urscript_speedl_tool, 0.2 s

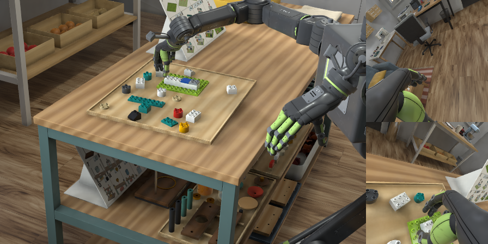R -37 839 1878, -2 100 -1, -41 0 91, 37, tips 15 22 124, 23 74 125, 6 73 124, -10 40 65, -21 39 59. L 268 619 1040, 0 100 0, 98 0 19, 96, tips 15 12 123, 21 -106 124, 4 -106 125, -13 -107 122, -28 -104 102. Base. Camera 912, 2 49 87, 100 -4 0

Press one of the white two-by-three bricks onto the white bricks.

speedl(in_tool([0.030, 0.022, 0.003, 0.00, -0.08, -0.67]), a=5) # right
rq_move(144) # right
set_thumb([0.000, 0.000, 0.000]) # right
set_index([0.000, 0.000, 0.000]) # right
set_middle([0.000, 0.000, 0.000]) # right
set_ring([0.000, 0.000, 0.000]) # right
set_little([0.000, 0.000, 0.000]) # right
speedl(in_tool([0.000, 0.000, 0.000, 0.00, 0.00, 0.00]), a=5) # left
rq_move(0) # left
set_thumb([0.000, 0.000, 0.000]) # left
set_index([0.000, 0.000, 0.000]) # left
set_middle([0.000, 0.000, 0.000]) # left
set_ring([0.000, 0.000, 0.000]) # left
set_little([0.000, 0.000, 0.000]) # left
set_base([0.000, 0.000, 0.00])
